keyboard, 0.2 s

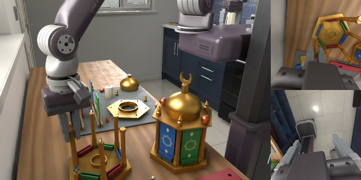R 506 135 1221, 0 100 0, 92 0 39, 94. L -156 306 449, 1 100 0, 87 -1 49, 14. Base. Camera 464, 0 39 92, 100 0 0

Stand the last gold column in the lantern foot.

L> a1 f8 x14
